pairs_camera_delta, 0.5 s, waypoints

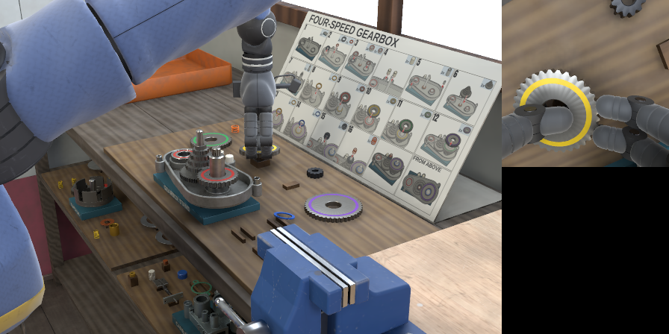R 18 -29 1432, 3 92 39, -2 39 -92, 19, tips 0 -23 161, 15 18 160, -15 18 160. Base. Camera 597, -2 -92 -40

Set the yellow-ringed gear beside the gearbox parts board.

position x=+2 y=+14 z=+5 rotation rx=+0.9 ry=+0.1 rz=-0.1 grip=-15 thumb thumb_x=+0 thumb_y=+22 thumb_z=-17 index index_x=+0 index_y=-15 index_z=-7 middle middle_x=+0 middle_y=-14 middle_z=-7 | base forward=+0 left=+0 turn_left=+0.0
